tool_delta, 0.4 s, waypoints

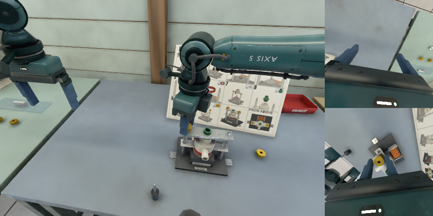R 69 319 312, 0 100 0, 50 0 87, 34. L -288 254 335, 0 100 0, -99 0 15, 110. Base. Head 9 39. Camera 1268, 0 63 77, 100 0 0

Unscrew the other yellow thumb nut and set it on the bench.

R500501500500500604500 L500500500
